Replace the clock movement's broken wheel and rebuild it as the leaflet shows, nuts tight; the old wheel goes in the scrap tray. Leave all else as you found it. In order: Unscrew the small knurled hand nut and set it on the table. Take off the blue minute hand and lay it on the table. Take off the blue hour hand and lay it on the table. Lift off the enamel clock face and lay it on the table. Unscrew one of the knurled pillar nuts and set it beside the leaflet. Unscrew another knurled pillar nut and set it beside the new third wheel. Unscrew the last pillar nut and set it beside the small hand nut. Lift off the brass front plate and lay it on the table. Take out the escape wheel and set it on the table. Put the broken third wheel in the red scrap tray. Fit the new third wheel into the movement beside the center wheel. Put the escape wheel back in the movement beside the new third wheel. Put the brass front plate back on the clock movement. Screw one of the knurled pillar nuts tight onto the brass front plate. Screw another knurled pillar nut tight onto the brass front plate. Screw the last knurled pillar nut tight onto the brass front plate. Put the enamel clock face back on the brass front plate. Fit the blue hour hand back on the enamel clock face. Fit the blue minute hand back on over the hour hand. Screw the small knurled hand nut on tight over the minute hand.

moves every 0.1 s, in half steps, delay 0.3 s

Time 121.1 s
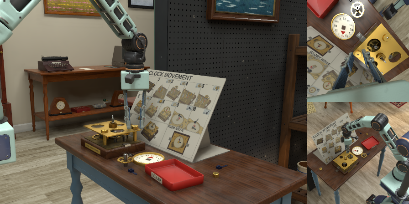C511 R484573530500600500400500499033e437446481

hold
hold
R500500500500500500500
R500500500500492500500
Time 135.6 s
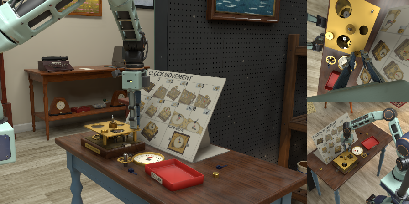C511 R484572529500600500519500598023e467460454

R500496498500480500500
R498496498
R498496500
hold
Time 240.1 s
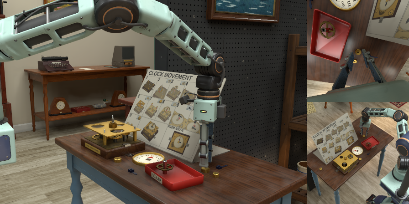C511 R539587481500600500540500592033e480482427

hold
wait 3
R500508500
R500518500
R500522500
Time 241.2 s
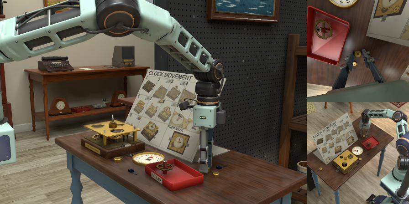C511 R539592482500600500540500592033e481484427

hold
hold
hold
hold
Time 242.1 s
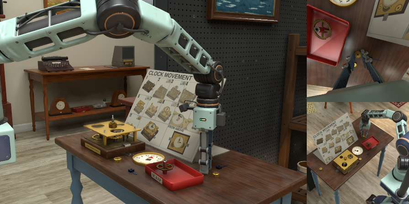C511 R539593482500600500540500592024e481484428

R441446526500482500500e480452489
R419458538500474500500e477448496
R406466544498470502500e476450500
R404470544498468502500e478458504
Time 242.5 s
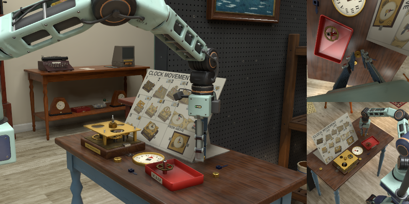C511 R534582484501600500535499594024e478478426

R402470546500468502500
R404470546500468502500
R402470544500468502500
R404470544500468502500
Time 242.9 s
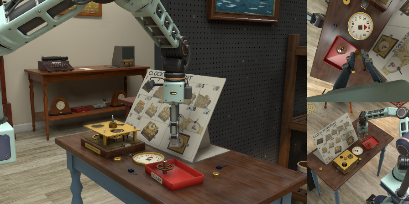C511 R514575493501600500512500599024e473467426

R404470544500468502500
R404472544500470502500e485480519
R404472546500470502500
R406472544498470502500
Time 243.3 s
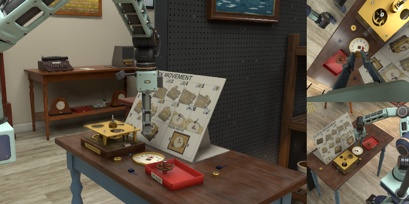C511 R492568503501600500487500599024e467457429

R406476544498470502500
R411486541500470502500
R434512529500478502500
R460534519500488502500
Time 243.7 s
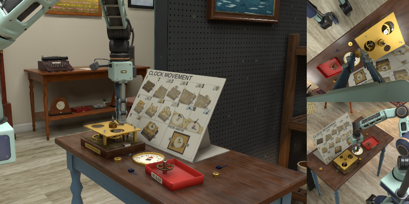C511 R471562513501600500464500593024e463452434

R483536509502494502500
R496524503
R500512500
Re506506499
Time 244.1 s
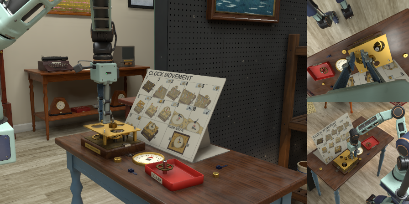C511 R458566519500600500451500587024e462452442

hold
hold
hold
hold
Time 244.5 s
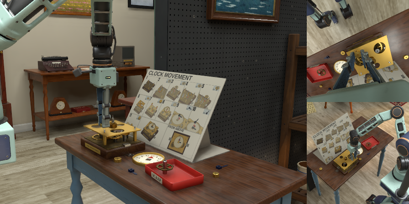C511 R458568519500600501451499587024e464454442

hold
R502500500
R504504499
R504506499
R500508502
R500508500
R500508500
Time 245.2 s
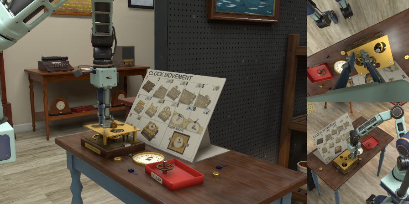C511 R459569519500600501451499587024e464454442

R500508500
R500510500
R500510500
R500508500
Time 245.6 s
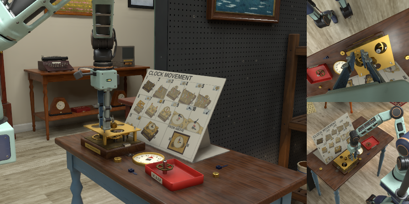C511 R459570519500600501451499587024e465455443

R500506500
hold
hold
hold
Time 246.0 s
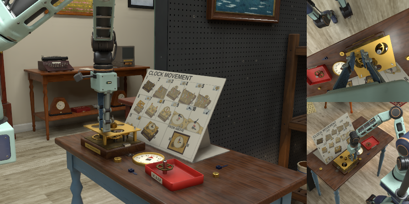C511 R459572519500600501451499587024e465456444

R500502498500508500500
R500502498498548500500
R500502498498588500500
R500502498500608500500e469470521
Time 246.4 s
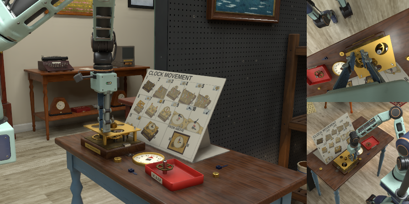C511 R459572519500600501452499587023e466456444

R500502498500612500500
R500502500500612502500
R500502500500610502500
R500502500498612500500
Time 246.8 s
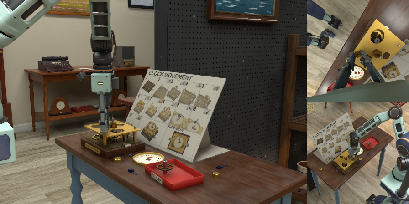C511 R459573519500600501516499599023e461451447

R500502500498610500500e468480526
R500502500500608500500
R502502500500612502500
R502502500500612502500
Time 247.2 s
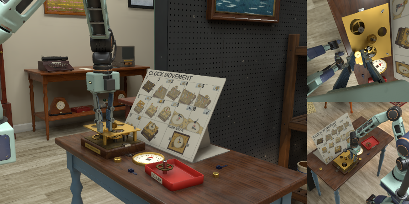C511 R459573519500600500584500554023e453444453

R502502500500608500500
R502502500500610500500
R502502500500608500500e473490521
R502502500500608500500
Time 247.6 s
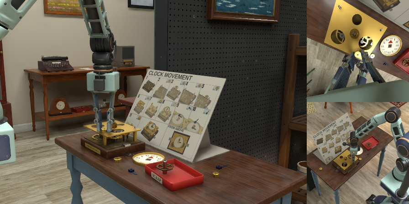C511 R459573519500600500596500472023e446440458

R502502500500610500500
R502502500500610500500
R502502500500610500500
R502502500500612502500
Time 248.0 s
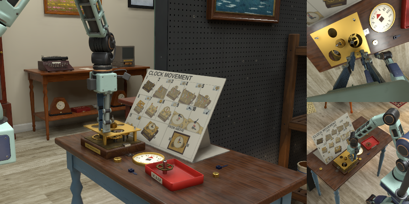C511 R458573519500600500543500410023e439438463

R502502500500610500500e481498517
R502502500500610500500
R502502498500610500500
R502502498500610500500
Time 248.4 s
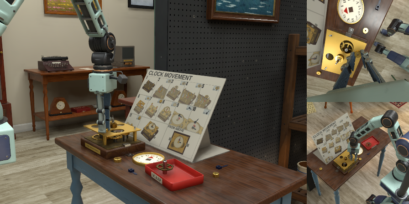C511 R458573519499600500461500408023e432436467

R502502498498612500500
R502502498498608500500
R502502498500602500500
R502502498500564500500
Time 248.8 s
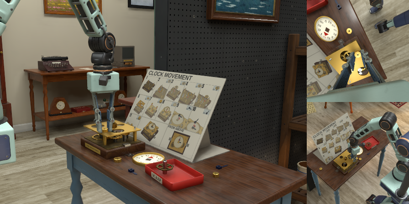C511 R458573519500600501405500468023e427435471

hold
hold
hold
R500500500500500500500
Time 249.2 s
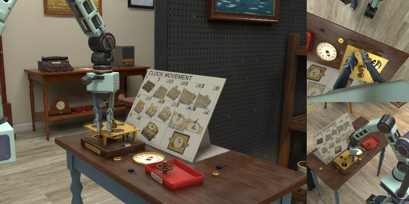C511 R459573519500600500404500527023e422435475

hold
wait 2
R500500500500498500510
hold
R500500500
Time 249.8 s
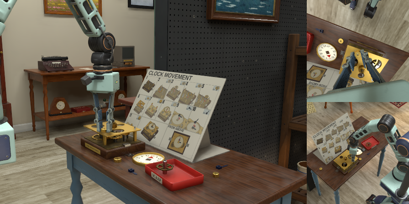C511 R458573519500600500404500528023e422435475

hold
R500500500500482500500
R500502500498440500500
R502502500498404500500
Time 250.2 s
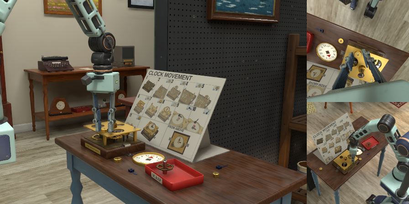C511 R459573519500600500404500527033e422435475

R502502498500392500500
R500500498500388500500
R498500500500390500500
R500500502500390500500
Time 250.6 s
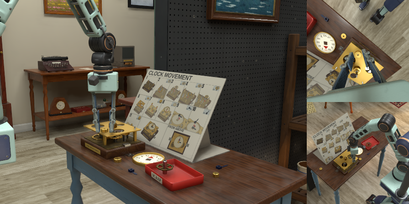C511 R459573519500600500401500486033e425436474

R500500500500390500500e531504477
R500500500500392500500
R500500500500390500500
R500500500500390500500
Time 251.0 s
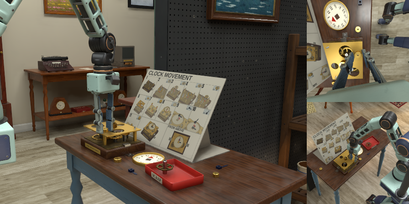C511 R459573519500600500445500416033e430436470

R500500500500390500500
R500500500500390500500
R500500500500390498500e533510476
R500500500500392498500
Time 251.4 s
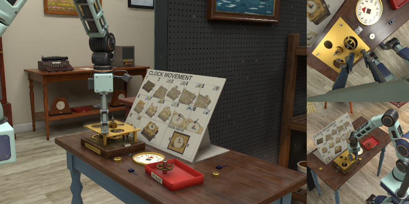C511 R459573519500600500526500403033e436437465

R500500500500390500500
R500500500500390500500
R500500500500390500500
R500500500500390500500
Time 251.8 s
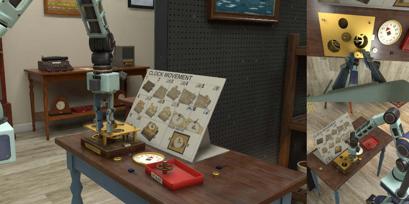C511 R459573519501600500584499446033e443439460

R500500500500390498500
R500500500500390498500e536524474
R498500500500388500500
R500500500500390500500
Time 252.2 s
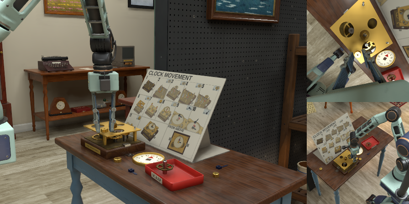C511 R459573519500600500593500537033e449442455

R500500500500390498500
R500500500500390498500
R500500500500390500500e539536475
R500500500500406500486
